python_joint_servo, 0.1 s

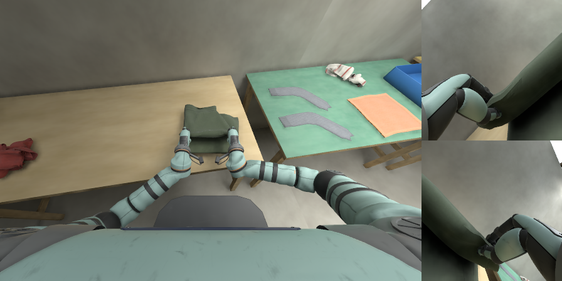R joints 31 32 -73 99 -25 -87 127, 476 -93 92, 72 -1 -69, 69 -2 72, 2, tips 18 26 105, 19 42 105, 4 39 105. L joints 8 19 -44 100 -48 -58 99, 473 110 91, 72 4 -70, -69 -3 -72, 2, tips 9 -26 104, 18 -40 105, 3 -42 107. Torso joints 338. Base. Head 0 56. Camera 83 0 655, 52 0 -85, 0 -100 0
right.servo_j([0.542, 0.554, -1.272, 1.730, -0.433, -1.512, 2.213])
right.gripper.move(0.002)
right.move_thumb(0.018, 0.026, 0.105)
right.move_index(0.019, 0.042, 0.105)
right.move_middle(0.004, 0.039, 0.105)
left.servo_j([0.140, 0.326, -0.762, 1.740, -0.833, -1.014, 1.724])
left.gripper.move(0.002)
left.move_thumb(0.009, -0.026, 0.104)
left.move_index(0.018, -0.040, 0.105)
left.move_middle(0.003, -0.042, 0.107)
torso.move(0.338)
base.move(0.000, 0.000, 0.000)
head.move(0.000, 0.978)

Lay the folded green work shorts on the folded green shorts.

right.servo_j([0.537, 0.555, -1.271, 1.736, -0.427, -1.513, 2.208])
right.gripper.move(0.000)
right.move_thumb(0.017, 0.063, 0.085)
right.move_index(0.014, 0.016, 0.090)
right.move_middle(0.005, 0.030, 0.098)
left.servo_j([0.131, 0.327, -0.766, 1.743, -0.844, -1.014, 1.731])
left.gripper.move(0.000)
left.move_thumb(0.018, -0.064, 0.085)
left.move_index(0.014, -0.016, 0.090)
left.move_middle(0.004, -0.028, 0.098)
head.move(0.002, 0.979)
